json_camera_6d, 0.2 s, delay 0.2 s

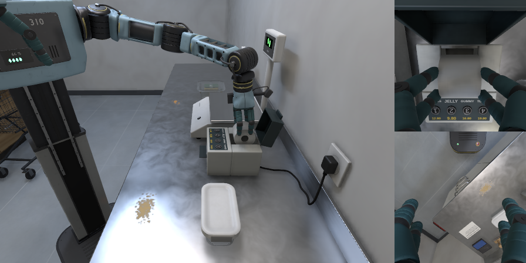R -339 -118 375, 1 85 52, 73 -37 58, 112, tips 19 -66 131, 19 66 131, -19 66 131, -19 -66 131. L 158 -19 747, 12 85 52, -3 52 -85, 53, tips 19 33 131, 19 -35 131, -19 -35 131, -19 34 131. Camera 1440, -1 -85 -52
{"right": {"position": [-0.339, -0.118, 0.375], "rotation": [-0.689, -0.374, 0.622, 0.725, -0.368, 0.582], "gripper": 0.112, "thumb": [0.019, -0.066, 0.131], "index": [0.019, 0.066, 0.131], "middle": [-0.019, 0.066, 0.131], "ring": [-0.019, -0.066, 0.131]}, "left": {"position": [0.158, -0.019, 0.747], "rotation": [0.992, -0.086, -0.088, -0.030, 0.523, -0.852], "gripper": 0.053, "thumb": [0.019, 0.033, 0.131], "index": [0.019, -0.035, 0.131], "middle": [-0.019, -0.035, 0.131], "ring": [-0.019, 0.034, 0.131]}}

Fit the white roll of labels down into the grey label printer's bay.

{"right": {"position": [-0.339, -0.118, 0.375], "rotation": [-0.689, -0.373, 0.622, 0.725, -0.369, 0.581], "gripper": 0.112, "thumb": [0.019, -0.066, 0.131], "index": [0.019, 0.066, 0.131], "middle": [-0.019, 0.066, 0.131], "ring": [-0.019, -0.066, 0.131]}, "left": {"position": [0.158, 0.006, 0.763], "rotation": [0.992, -0.091, -0.090, -0.029, 0.524, -0.851], "gripper": 0.038, "thumb": [0.019, 0.023, 0.129], "index": [0.019, -0.019, 0.128], "middle": [-0.019, -0.019, 0.128], "ring": [-0.019, 0.018, 0.128]}}
